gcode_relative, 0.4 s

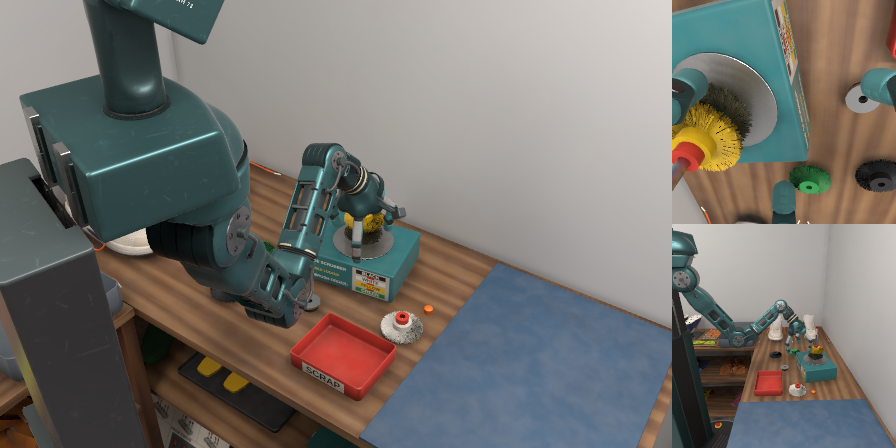R 527 232 969, 14 14 -98, -96 26 -10, 106, tips 0 -61 153, 53 31 152, -53 31 152. Base. Camera -193 -639 1839, 48 64 -60, 80 -60 0

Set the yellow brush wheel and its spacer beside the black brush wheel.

G91 G1 X11.1 Y13.3 Z-6.5 A0.1 B-0.4 C0.3 S106.9
